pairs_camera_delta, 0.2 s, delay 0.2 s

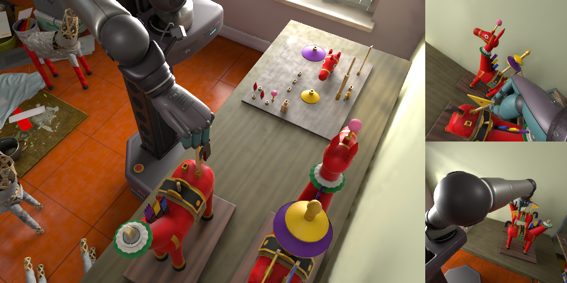R -31 -3 692, 4 62 79, 84 41 -36, 0, tips 15 36 124, 17 52 126, 6 44 67, -10 41 60, -22 41 54. Base. Camera 1672, 0 -58 -81

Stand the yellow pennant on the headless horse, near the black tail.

position x=+0 y=+8 z=+11 rotation rx=+0.1 ry=+0.0 rz=+0.0 thumb thumb_x=+1 thumb_y=+8 thumb_z=-2 index index_x=+0 index_y=-1 index_z=-1 middle middle_x=+0 middle_y=+0 middle_z=+0 ring ring_x=+0 ring_y=+0 ring_z=+0 little little_x=+0 little_y=+0 little_z=+0 | base forward=+0 left=+0 turn_left=+0.0
